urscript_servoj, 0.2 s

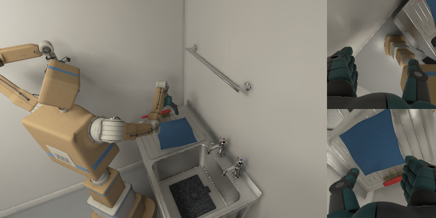R joints 44 11 75 9 -115 -95, 619 -237 1099, 4 -7 -100, -23 97 -7, 135, tips 0 -83 181, 43 78 184, 14 78 184, -14 78 184, -43 78 184. L joints 26 132 128 -42 87 -55, 281 339 1447, 0 0 -100, 0 -100 0, 156, tips 0 97 180, 43 -93 183, 14 -93 183, -14 -93 183, -43 -93 183. Torso joints 732. Camera -364 -722 2098, 67 35 -66, 41 -91 -7
servoj([0.7642, 0.1885, 1.3042, 0.1646, -2.0043, -1.6534]) # right
rq_move(35) # right
set_thumb([0.000, -0.083, 0.181]) # right
set_index([0.043, 0.078, 0.184]) # right
set_middle([0.014, 0.078, 0.184]) # right
set_ring([-0.014, 0.078, 0.184]) # right
set_little([-0.043, 0.078, 0.184]) # right
servoj([0.4533, 2.2955, 2.2374, -0.7269, 1.5140, -0.9616]) # left
rq_move(0) # left
set_thumb([0.000, 0.097, 0.180]) # left
set_index([0.043, -0.093, 0.183]) # left
set_middle([0.014, -0.093, 0.183]) # left
set_ring([-0.014, -0.093, 0.183]) # left
set_little([-0.043, -0.093, 0.183]) # left
set_torso([0.732])

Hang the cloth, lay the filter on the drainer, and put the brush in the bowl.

servoj([0.6339, 0.1163, 1.3984, 0.0386, -1.9586, -1.8382]) # right
rq_move(64) # right
set_thumb([0.000, -0.073, 0.180]) # right
set_index([0.043, 0.068, 0.183]) # right
set_middle([0.014, 0.068, 0.183]) # right
set_ring([-0.014, 0.068, 0.183]) # right
set_little([-0.043, 0.068, 0.183]) # right
servoj([0.4511, 2.2976, 2.2367, -0.7266, 1.5115, -0.9635]) # left
